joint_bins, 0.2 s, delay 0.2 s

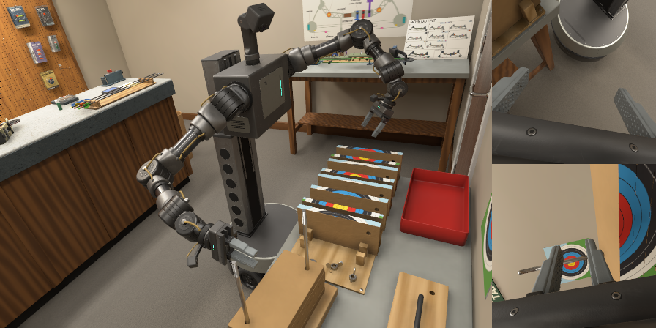R joints 135 127 -130 96 -15 14 -30, 417 -726 190, 99 -6 -11, -11 -3 -99, 30. L joints 112 23 -143 88 -38 53 -166, 501 216 125, -44 -30 -85, -57 82 0, 110. Torso joints 643. Base. Camera 760 -1162 785, -51 70 -50, 85 51 -14

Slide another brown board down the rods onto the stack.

114 113 134 154 116 108 129 69 128 128 128 128 128 128 128 255 128 128 128 128
